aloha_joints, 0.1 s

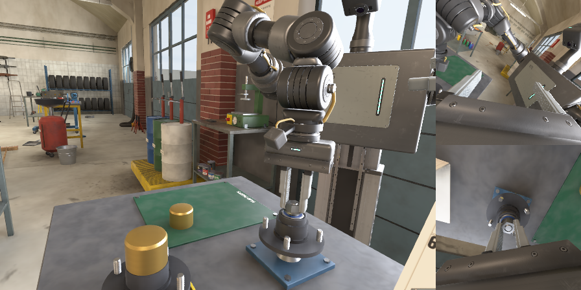R joints 109 -2 -112 84 -70 21 -9, 529 -6 114, 0 0 -100, 10 -100 0, 23. L joints 47 45 -6 129 -59 47 -68, 349 160 357, -29 -95 -7, -89 24 38, 110. Torso joints 715. Base. Camera 963 131 314, -79 -57 -21, -59 81 3
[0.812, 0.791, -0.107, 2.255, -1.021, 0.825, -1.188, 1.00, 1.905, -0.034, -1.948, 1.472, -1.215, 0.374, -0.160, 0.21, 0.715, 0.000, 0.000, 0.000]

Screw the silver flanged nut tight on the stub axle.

[0.810, 0.792, -0.107, 2.255, -1.022, 0.826, -1.191, 1.00, 1.898, -0.032, -1.937, 1.470, -1.225, 0.365, 0.394, 0.12, 0.716, 0.000, 0.000, 0.000]
